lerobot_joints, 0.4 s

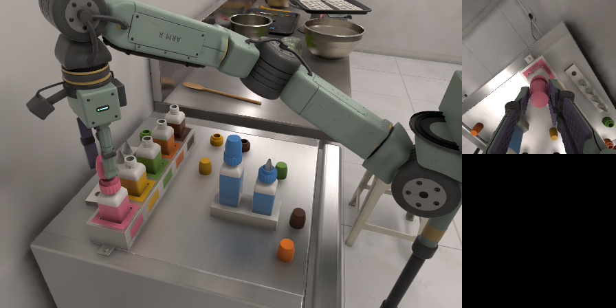R joints 17 111 -76 65 -76 111 0, 780 180 173, 0 0 -100, 80 -59 0, 30. Torso joints 572. Base. Camera 466 581 538, 19 -79 -58, -96 -26 5
{"j1.pos": 17.3, "j2.pos": 111.4, "j3.pos": -75.6, "j4.pos": 65.1, "j5.pos": -75.6, "j6.pos": 111.2, "j7.pos": -0.3, "grip.pos": 25, "t1.pos": 572.1, "forward.pos": 0.0, "left.pos": 0.0, "turn_left.pos": 0.0}

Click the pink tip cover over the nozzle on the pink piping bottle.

{"j1.pos": 18.6, "j2.pos": 109.4, "j3.pos": -76.3, "j4.pos": 68.2, "j5.pos": -76.1, "j6.pos": 109.2, "j7.pos": 0.9, "grip.pos": 0, "t1.pos": 572.0, "forward.pos": -0.1, "left.pos": 0.1, "turn_left.pos": 0.0}
